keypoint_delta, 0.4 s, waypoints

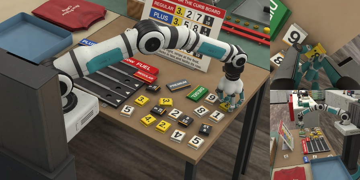R 394 1264 1456, -1 100 1, 66 2 -75, 42, tips 0 -26 148, -20 7 93, 16 26 148, -16 26 147, 13 4 121. Base. Camera 1280, 0 63 78, 100 0 0

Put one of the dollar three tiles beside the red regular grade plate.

R501491500509499489489499511t500526484i500500500m495481492r505482492l502500498
